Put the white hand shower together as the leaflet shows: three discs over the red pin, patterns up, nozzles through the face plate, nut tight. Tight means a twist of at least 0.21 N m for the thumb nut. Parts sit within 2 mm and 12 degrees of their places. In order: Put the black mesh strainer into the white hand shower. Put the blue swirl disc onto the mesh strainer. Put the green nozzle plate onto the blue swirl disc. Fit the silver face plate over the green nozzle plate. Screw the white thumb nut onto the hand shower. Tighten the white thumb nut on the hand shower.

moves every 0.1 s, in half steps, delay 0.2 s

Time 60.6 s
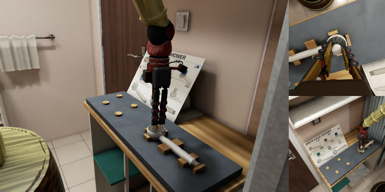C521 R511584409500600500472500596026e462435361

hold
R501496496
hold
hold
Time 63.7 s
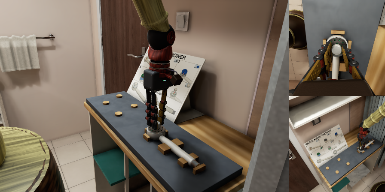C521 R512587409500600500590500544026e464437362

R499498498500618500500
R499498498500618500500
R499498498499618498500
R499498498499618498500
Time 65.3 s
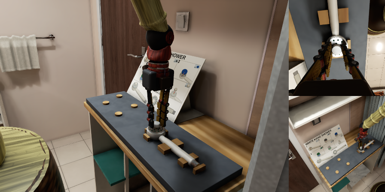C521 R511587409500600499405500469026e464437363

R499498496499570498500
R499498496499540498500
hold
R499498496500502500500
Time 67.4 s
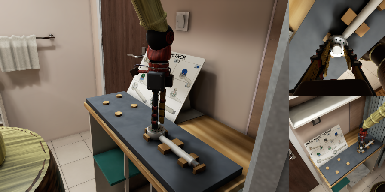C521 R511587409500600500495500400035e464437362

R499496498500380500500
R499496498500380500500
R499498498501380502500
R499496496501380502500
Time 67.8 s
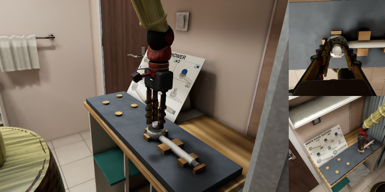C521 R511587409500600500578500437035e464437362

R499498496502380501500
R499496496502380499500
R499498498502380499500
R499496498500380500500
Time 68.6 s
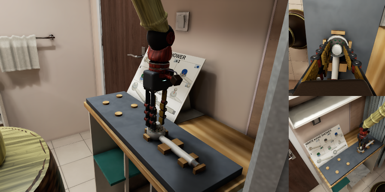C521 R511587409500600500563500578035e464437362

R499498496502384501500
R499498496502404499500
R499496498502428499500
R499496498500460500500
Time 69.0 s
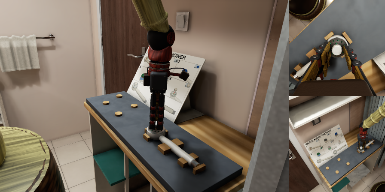C521 R511587409500600500485500599035e464437362

hold
hold
hold
R499496496500502500487
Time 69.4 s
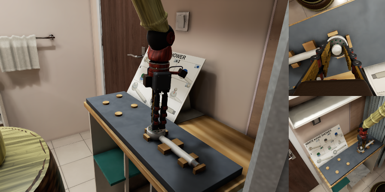C521 R511587409500600500473500596035e464437362

R499496496500506500500
R499496498500510500500
R499498498500520500500
R499498498500554500500
R499498496500592500500
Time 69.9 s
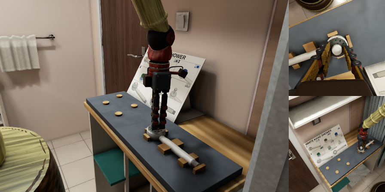C521 R511587409500600499478500598030e464437362

R499498496500616500500
R499498496499620498495
R499498496499620498500
R499498496500620500500
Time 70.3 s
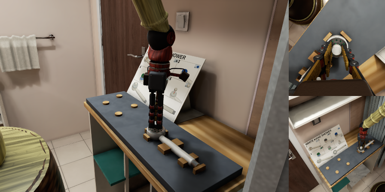C521 R511587409499600500540500592026e464437362

R499498496500620500500
R499498496498620501500
R499498496498620501500
R499498498500620500500
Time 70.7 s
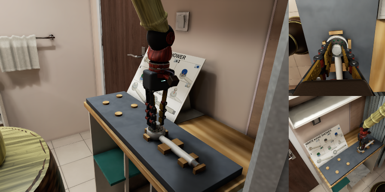C521 R511587409500600500598500522026e464437362

R499498496500620500500
R499498498500620500500
R499498498500620500500
R499498498499620498500
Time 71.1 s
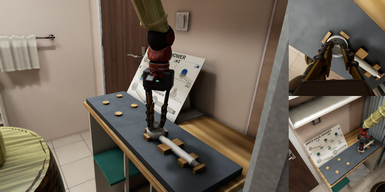C521 R511587409500600500587500451026e464437362

R499498498499620498500
R499498498499620498500
R499498498500620500500
R499498498500620500500
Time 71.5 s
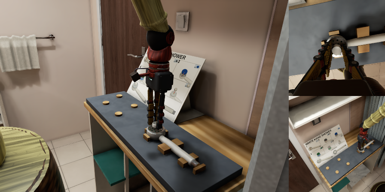C521 R511587409500600500522500402026e464437362

R499498498500620500500
R499498498499620498500
R499498498499620498500
R499498498499620498500
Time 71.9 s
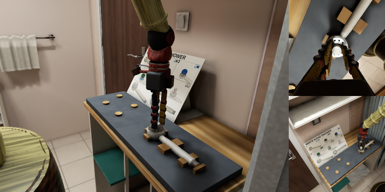C521 R511587409500600500442500418026e464437362

R499498498500620500500
R499498498500616500500
R499498498499598498500
R499498498499572498500
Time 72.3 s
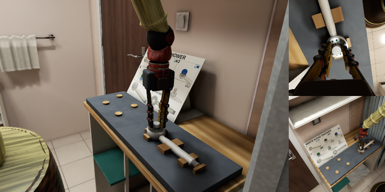C521 R511587409500600499400500497026e464437362

R499498498500540500500
hold
hold
hold
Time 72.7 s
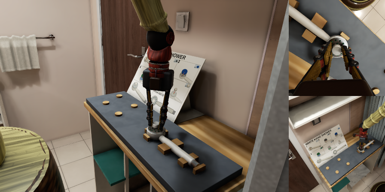C521 R511587409500600499405500531026e464437363

R499498498502500499510
R499498498502498499509
R499498498500492500500
R499498498500478500500
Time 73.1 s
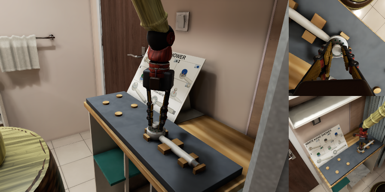C521 R511587409500600499405500530026e464437362

R499498498500442500500
R499496496502406499500
R499496496502386499500
R501496496501380502500
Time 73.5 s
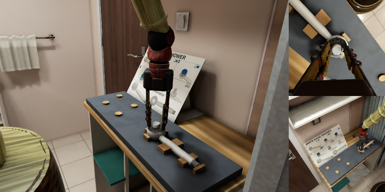C521 R511588409500600499401500484035e464437363

R501496498501380502500
R501496498501380502500
R499498498502380499500
R499498496502380499500
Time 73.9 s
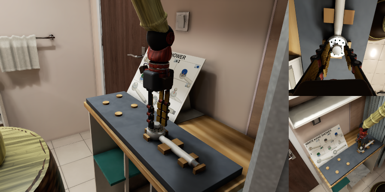C521 R511587409500600499446500416035e464437362

R499496496500380500500
R499496496501380502500
R499496498501380502500
R499498498501380502500
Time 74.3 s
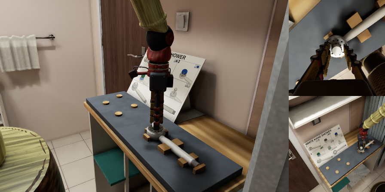C521 R511587409501600500516500401035e464437362

R499496498500380500500
R499496498502380499500
R499496498502380499500
R499498496501380502500
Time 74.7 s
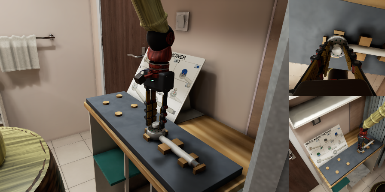C521 R511587409500600501589500455035e464437362

R499498496500380500500
R501496498500380500500
R499496498502380499500
R499496498501380502500
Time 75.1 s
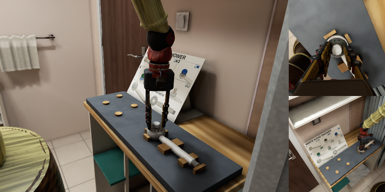C521 R511588409500600500597500526035e464437362

R499498496501380502500
R501496498500380500500
R499498498502380499500
R499496498502384501500
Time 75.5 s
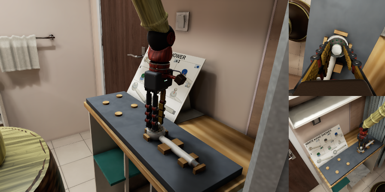C521 R511588409499600500545501589035e464437362

R499496496501404502500
R499496496500428500500
R499498496500460500500
hold
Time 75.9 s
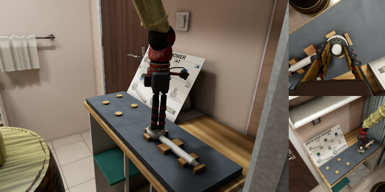C521 R511587409499600499479500598035e464437362

R499496498
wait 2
R499496498500502500487
R499496498500504500500
R499498498502508499500
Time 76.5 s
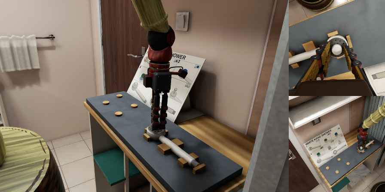C521 R511587409499600499473500596035e464437362

R499498496502520499500
R499498496500556500500
R501496498500594500500
R501496498499614498500
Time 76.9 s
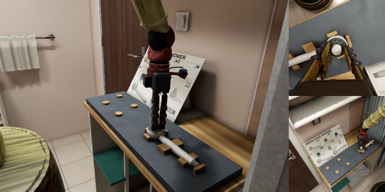C521 R511588409499600500491500600027e464437362

R501496498499620498500
R499496496500620500495
R499496496500620500500
R499496496500620500500
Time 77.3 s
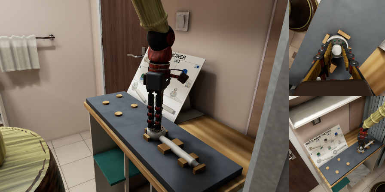C521 R511588409500600500558500581026e464437362

R499496498498620501500
R499496498498620501500
R499496498500620500500
R499496496499620498500
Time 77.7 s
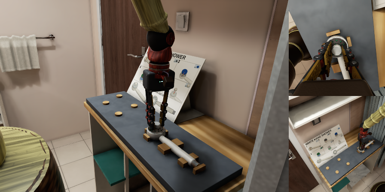C521 R511588409500600500600500501026e464437362

R499496496500620500500
R499496498500620500500
R499498498500620500500
R499498498499620498500
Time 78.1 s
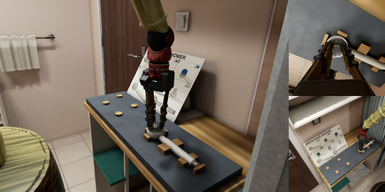C521 R511588409500600500568500427026e464437362

R498496499499620498500
R498496499500620500500
R499496498500620500500
R501496496500620500500
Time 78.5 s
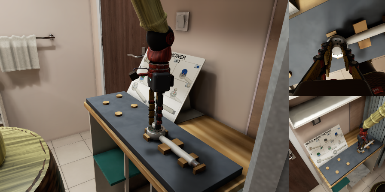C521 R511588409501600500502500400026e464437362

R499498496499622498500
R499498496499620498500
R499498498499620498500
R499498498500620500500
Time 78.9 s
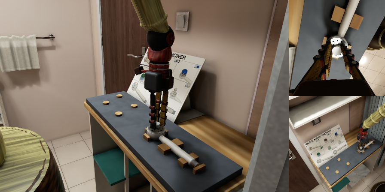C521 R511588409500600500427500432026e464437362

R499498498500616500500
R499498498499598498500
R499496498499572498500
R501496498500540500500
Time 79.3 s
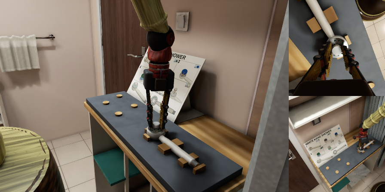C521 R511588409500600499400500506026e464437363

hold
R499496496
hold
hold
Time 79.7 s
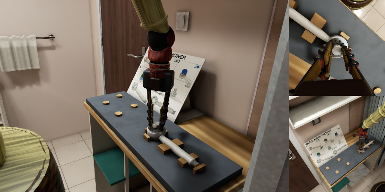C521 R511588409499600499405500531026e464437363

hold
hold
R501496498500500500510
R499496498500498500508
R499496498500492500500
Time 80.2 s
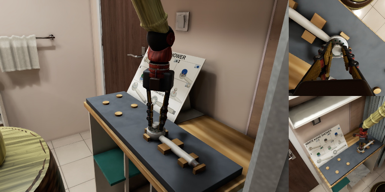C521 R511588409500600499405500531026e464437363

R499496496500478500500
R499498496502442499500
R499498496502406499500
R499498498500386500500
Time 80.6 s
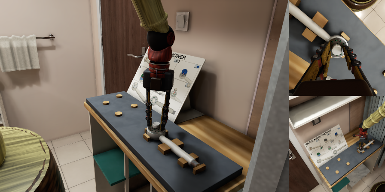C521 R511588409500600499401500513034e464437362

R499496498500380500500
R499496498501380502500
R501496498501380502500
R501496498501380502500
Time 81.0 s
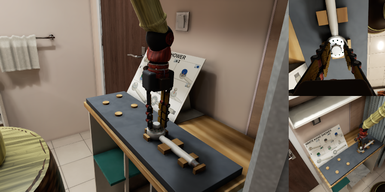C521 R511588409500600499430500429034e464437362

R499498498502380499500
R499498496502380501500
R499496496501380502500
R501496496500380500500
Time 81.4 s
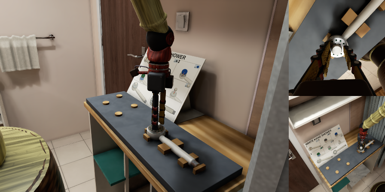C521 R511588409501600500495500400034e464437362

R499496498502380499500
R499498498500380500500
R499496498501380502500
R499498498501380502500
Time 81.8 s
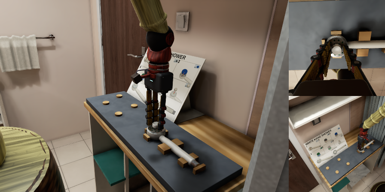C521 R511588409501600500571500430034e464437362

R499496498502380501500
R499496496502380499500
R499496496502380499500
R499498496500380500500
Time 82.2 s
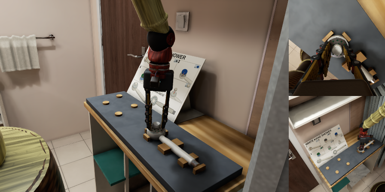C521 R511588409500600501600500506034e464437362

R499498498500380500500
R501496498500380500500
R499496498502380499500
R499496498502380501500
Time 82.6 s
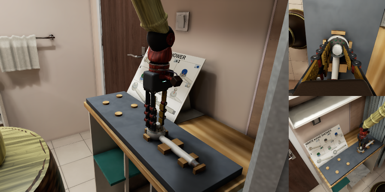C521 R511588409500600500563500578034e464437362

R499496496501384502500
R501496498500404500500
R499498498500428500500
R497498497500460500500
